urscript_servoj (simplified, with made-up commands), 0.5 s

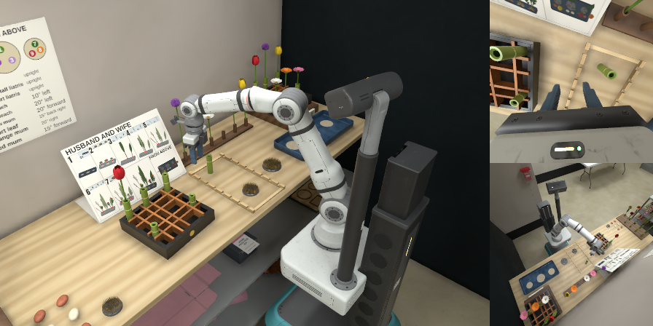R joints -19 23 83 1 73 -3, 588 187 147, 0 1 -100, 37 -93 -1, 44. Torso joints 296. Base. Camera -425 988 1034, 56 -59 -58, -74 -67 -2
servoj([-0.3379, 0.4061, 1.4511, 0.0100, 1.2771, -0.0443])
rq_move(153)
set_torso([0.296])
set_base([0.000, 0.000, 0.0000])

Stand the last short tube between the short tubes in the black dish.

servoj([-0.1647, 0.4478, 1.4387, 0.0058, 1.2469, -0.1038])
set_base([0.000, 0.000, 0.0004])
